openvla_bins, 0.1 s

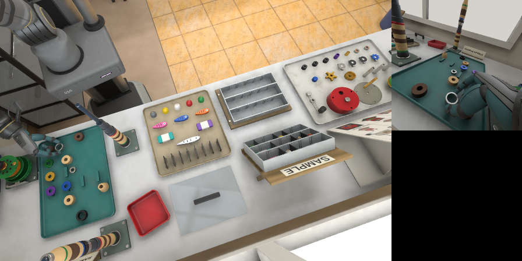R -476 57 694, 52 15 84, 32 88 -36, 15, tips 13 20 105, 13 60 105, 5 36 62. Base. Camera 1419, -6 -35 -93

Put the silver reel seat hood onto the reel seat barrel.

128 128 128 128 128 128 29 128 129 128 128 128 128 128 128 128 128 128 128
